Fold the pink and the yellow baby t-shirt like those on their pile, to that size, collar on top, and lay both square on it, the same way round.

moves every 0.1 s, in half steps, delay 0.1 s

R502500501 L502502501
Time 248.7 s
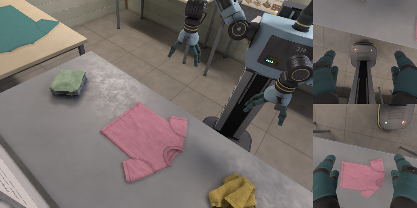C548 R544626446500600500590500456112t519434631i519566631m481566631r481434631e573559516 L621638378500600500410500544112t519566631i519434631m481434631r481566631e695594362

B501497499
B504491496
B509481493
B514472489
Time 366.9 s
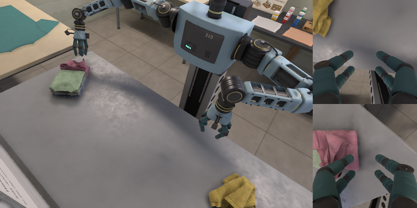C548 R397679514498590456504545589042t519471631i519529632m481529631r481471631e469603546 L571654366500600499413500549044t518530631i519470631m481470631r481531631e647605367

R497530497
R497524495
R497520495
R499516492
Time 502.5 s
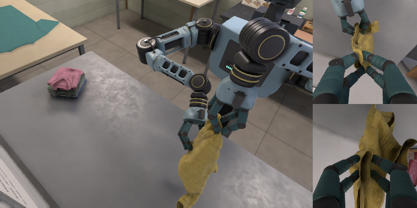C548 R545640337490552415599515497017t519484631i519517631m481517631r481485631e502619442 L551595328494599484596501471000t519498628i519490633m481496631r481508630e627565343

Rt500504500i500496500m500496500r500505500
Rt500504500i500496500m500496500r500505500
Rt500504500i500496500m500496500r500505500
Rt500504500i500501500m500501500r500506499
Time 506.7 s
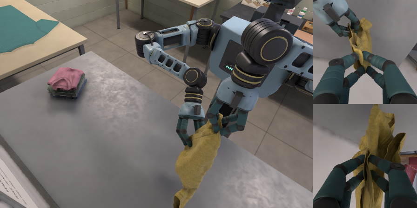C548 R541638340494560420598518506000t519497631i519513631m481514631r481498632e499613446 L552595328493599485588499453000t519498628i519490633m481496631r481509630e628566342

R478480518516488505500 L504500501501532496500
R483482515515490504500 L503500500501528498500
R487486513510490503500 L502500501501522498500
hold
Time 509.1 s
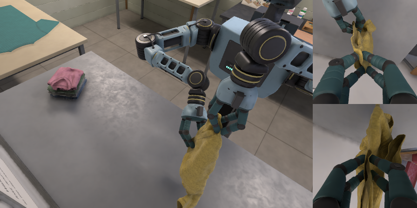C548 R544640339490554416599516499000t519497631i519513631m481514631r481498632e500616444 L551595328494599484594501466000t519498628i519490633m481496631r481509630e627566342

R506504499496502499500
L502502501
hold
hold
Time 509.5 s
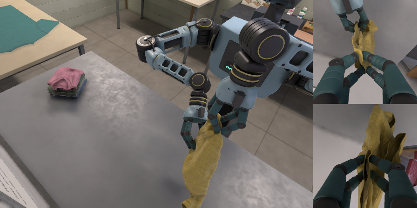C548 R545640338489551415599515497000t519497631i519513631m481514631r481498632e501617443 L551595328494598484596501471000t519498628i519490633m481496631r481509630e627566342

hold
Rt500536467i500450448m500449447r500547440
Rt500525479i500458466m500456465r500539461
Rt500499495i500485492m500484491r500511488
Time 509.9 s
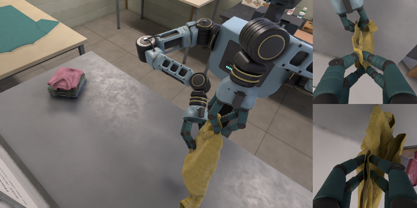C548 R545640338489551415599515497000t519497631i519513631m481514631r481498632e501618443 L551595328494598484596501471000t519498628i519490633m481496631r481509630e627566342

Rt500479500i500511500m500510499r500478499 L503500503500498500500
Rt500476501i500517501m500514500r500473499
Rt500477502i500521503m500518501r500472500
Rt500491501i500511502m500510501r500486501
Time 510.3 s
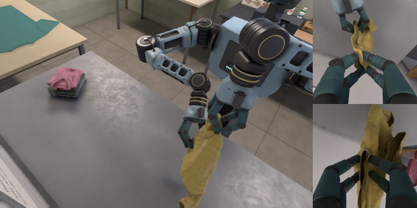C548 R545640338489551415599515496020t519481630i519517629m481518630r481485630e501618443 L551595328494598484596501471000t519498628i519490633m481496631r481509630e627566342

Ri500503501m500503501r500497501
Rt500502501
hold
Rt500501500r500501500
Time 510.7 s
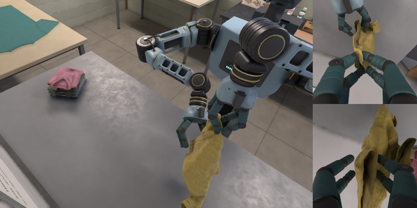C548 R545640338489551415599515496040t519472631i519527631m481528631r481472631e501618443 L552595328494599484596501471000t519498628i519490633m481496631r481509630e627566343

hold
hold
hold
hold
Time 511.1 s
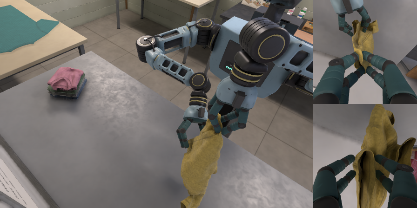C548 R545640338489551415599515496038t519473631i519527631m481527631r481473631e501618443 L552595328494599484596501471000t519498628i519490633m481496631r481509630e627566343

hold
hold
hold
R504504508
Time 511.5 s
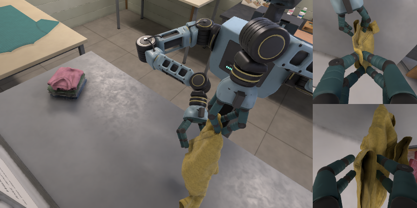C548 R545640338489551415599515496038t519473631i519527631m481527631r481473631e501618443 L552595328494599484596501471000t519498628i519490633m481496631r481509630e627566343

R505506517
R504510527
R505514532
R505516532
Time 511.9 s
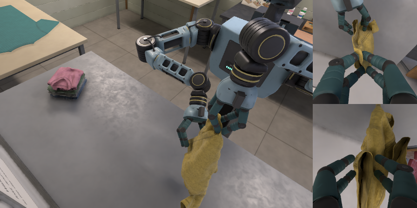C548 R545641340489551415599515497038t519473631i519527631m481527631r481473631e501618444 L552595328494599484596501471000t519498628i519490633m481496631r481509630e627566343

R506520528
R505520522502498501500
R505522519
R505520517
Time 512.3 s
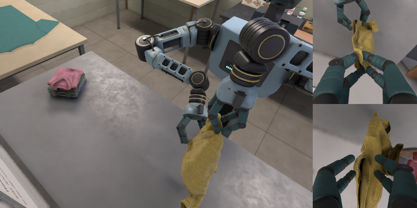C548 R546643344489551415599515497038t519473631i519527631m481527631r481473631e500620448 L552595328494599484596501471000t519498628i519490633m481496631r481509630e627566343

R504516514500500500500
hold
hold
hold
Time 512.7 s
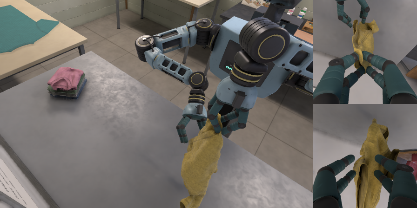C548 R546646346490552415599515497038t519473631i519527631m481527631r481473631e500621449 L552595328494599484596501471000t519498628i519490633m481496631r481509630e627566343

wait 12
R500502500
R498504496
R496506492
R496506489
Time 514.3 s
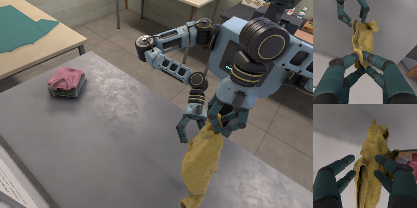C548 R546646346490552415599515497038t519473631i519527631m481527631r481473631e500621449 L552595328494599484596501471000t519498628i519490633m481496631r481509630e627566343

R497506487e501494493
R498506490
hold
hold
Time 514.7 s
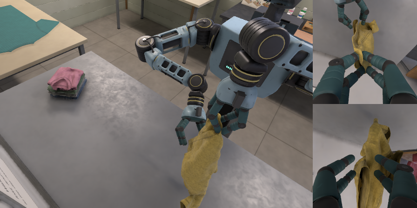C548 R545647344490552415599515497038t519473631i519527631m481527631r481473631e500621448 L551595328494599484596501471000t519498628i519490633m481496631r481509630e627566342

hold
hold
Rt500505500i500495500m500494500r500505500
hold
Rt500505500i500494500m500494500r500505500
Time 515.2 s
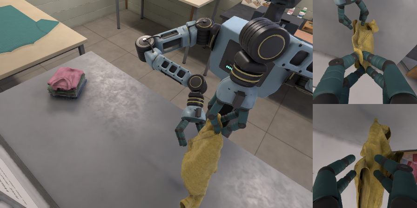C548 R545647344490552415599515497034t519475631i519525631m481525631r481475631e500620448 L552595328494599484596501471000t519498628i519490633m481496631r481509630e627566342

Rt500505500i500494500m500494500r500505500
Rt500505500i500494500m500494500r500505500
Rt500505500i500494500m500494500r500505500
Rt500505500i500494500m500494500r500505500
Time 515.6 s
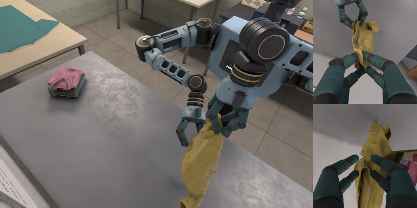C548 R545647344490552415599515497021t519482631i519518631m481518631r481480631e500620448 L552595328494599484596501471000t519498628i519490633m481496631r481509630e627565342

Rt500505500i500494500m500494500r500505500
Rt500505500i500494500m500494500r500505500
Rt500505500i500494500m500494500r500505500
Rt500505500i500494500m500494500r500505500
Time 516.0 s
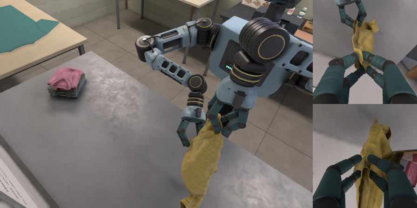C548 R545647344490552415599515497008t519488631i519512631m481511631r481486631e500620448 L552595328494599484596501471000t519498628i519490633m481496631r481509630e627565342

Rt500505500i500494500m500494500r500505500
Rt500505500i500494500m500494500r500505500
Rt500505500i500494500m500494500r500505500
Rt500506499i500494499m500494499r500506499
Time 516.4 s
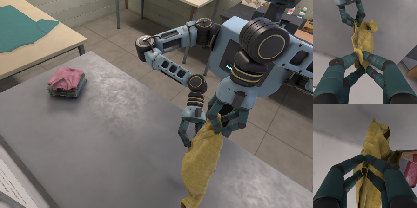C548 R545647344490552415599515497000t519493632i519506632m481506632r481490632e500620448 L552595328494599484596501471000t519498628i519490633m481496631r481509630e627565342

Rt500507499i500494499r500508499
Rt500505499i500496498m500495498r500504498
Rt500513493i500479489m500479489r500520490
Rt500527482i500460469m500460469r500539471
Rt500537468i500449444m500450444r500551447
Rt500538464i500449436m500449436r500552439
Rt499537466
Ri500448436
Rt499535469i500448436
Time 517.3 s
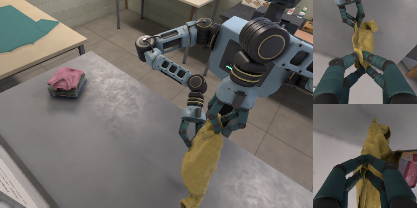C548 R545647344490552415599515497000t519499629i519506633m481505632r481491632e500620448 L552595328494599484596501471000t519498628i519490633m481496631r481509630e627565342

Rt500535469
Rt500535468
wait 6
R497498503502498501500 L502502501500506500500
R494494508506496502500 L503502500498514499500
R486490514512492504500 L503502500498522499500
R481486518515490507500 L504500501498530496500
R478482521516488508500 L504500501498534496500
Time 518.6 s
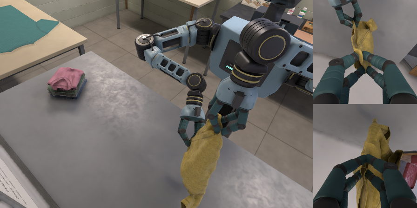C548 R544646345491554416599516500000t519499629i519506633m481505632r481491632e500619449 L552596328494598484594500465000t519498628i519490633m481496631r481509630e628566342

R478478521516486508500 L506502499497536495500
R478476521519486508500 L506502499497538495500
R476474520519484508500 L506502499497540495500
R474472520521484509500 L506502499497544495500
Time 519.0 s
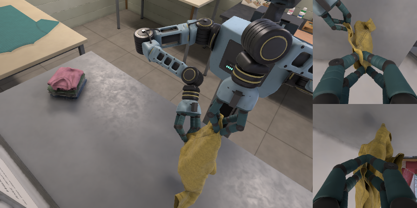C548 R540643348494561421598520508000t519499629i519506633m481505632r481491632e498614452 L552596328493598484585497448000t519498628i519490633m481496631r481509630e628566341

R476470520521484509500 L505502497497544495500
R476468520522484510500 L505502497497544495500
R476466517522484510500 L507502498499544494500
R476464517524484509500r500551440 L506502499498546493500
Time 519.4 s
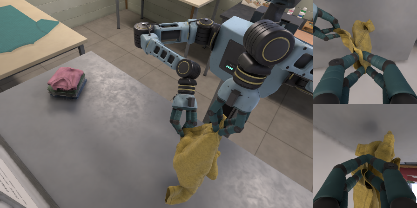C548 R536639351497569428595524519000t519499629i519506633m481505632r481491632e497608455 L553596327492598484571494430000t519498628i519490633m481496631r481509630e629567340

R477464515524484509500e500458497 L506502499498546493500e500504497
R476462514524484509500 L506502499497546495500
R477460512522484510500 L507502498497546495500
R478458511522484510500 L507502498497548495500
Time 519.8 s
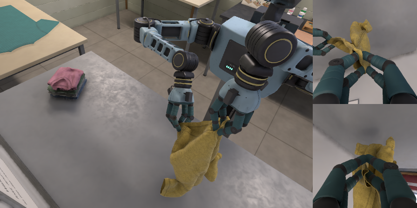C548 R532633353499578437592525530000t519499629i519506633m481505633r481491632e496602455 L553596327492599485552491415000t519498628i519490633m481496631r481509630e629568340

R481458510522484510500r500551441 L507502498498548493500
R480458509522484510500 L504500498498548493500
R481456508522482510500 L504500498498546493500
R481454508524482509500 L504502498497546495500
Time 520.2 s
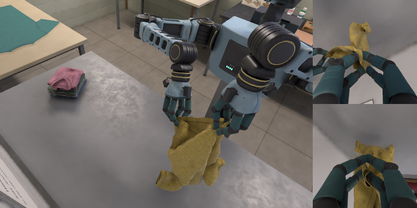C548 R529627355499584446588526540000t519499629i519506633m481505633r481492632e497597453 L554596327491599486529489405000t519498628i519490633m481496631r481509630e630568339

R482454506524484509500 L507502498497546495500
R483454505522484510500 L507502498497546495500
R485452503522484510500 L506502499497546495500
R485452503522484510500 L506502499497546495500
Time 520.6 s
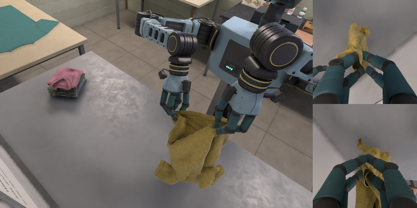C548 R526620356499590457582525551000t519499629i519506633m481505633r481492631e499593449 L554596326491599486505487401000t519498628i519490633m481496631r481509630e631569338

R486450501522484510500 L506502499498546493500
R486450501522484510500 L507502498498546493500
R487448500522484510500 L507502498498548493500
R487448497522484510500 L507502498497548495500
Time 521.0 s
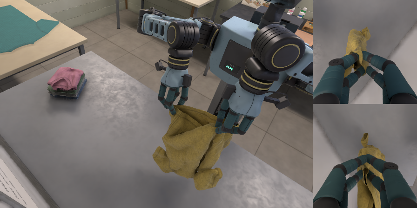C548 R523612356498595467576523561000t519499629i519506633m481505633r481492631e502588443 L555596326491599487481486403000t519498628i519490633m481496631r481508630e631570338

R488448496522484510500 L506502499497546495500
R490450497521484509500 L506502499497544495500
R493452497521484509500 L504502498498542496500
R494456495518486510500r500550442e539456465 L504502498498540496500
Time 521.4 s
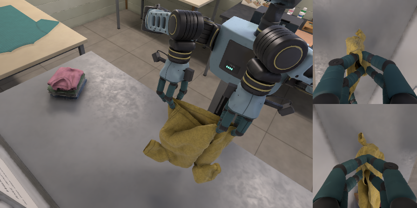C548 R521605355495598478569519570000t519499629i519506633m481505633r481493631e506582436 L556596325491599488458485411000t519498628i519489633m481496631r481509630e631571337

R494458495516488508500e541450472 L504502498498536496500
R497464495514490509500e539454477 L504502501498530496500
R498472499511492506500e532462482 L504500501498524496500
R500482500507494503500
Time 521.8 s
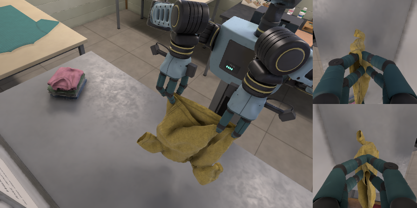C548 R520598354493599487564515575000t519499629i519506633m481505633r481493631e512575432 L556597325491599489442486420000t519498628i519489633m481496631r481509630e631571337

hold
L502502501500504500500
hold
hold
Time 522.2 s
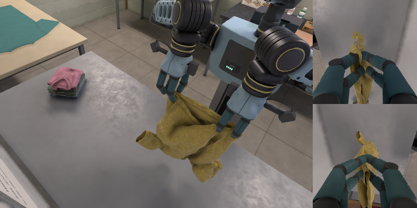C548 R520597354492599489562514577000t519499629i519506633m481505633r481493631e515572430 L556596325491599489438486423000t519498628i519489633m481496631r481509630e631571337

R502500501
hold
hold
hold
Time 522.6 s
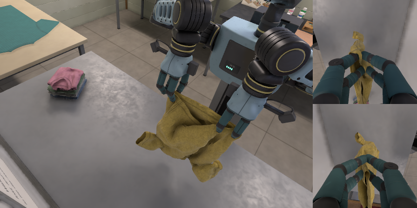C548 R520597354492599489562514577000t519499629i519506633m481505633r481493631e515572430 L556597325491599489438486423000t519498628i519489633m481496631r481509630e631572336

hold
hold
hold
hold
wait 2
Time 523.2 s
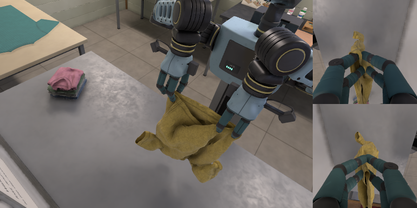C548 R520597354492599489562514577000t519499629i519506633m481505633r481493631e515572430 L556597325491599489438486423000t519498628i519489633m481496631r481509630e631572336

hold
hold
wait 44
R495502496499500502500 L497502497497500500500
R490504490497500503500 L492502491496500502500
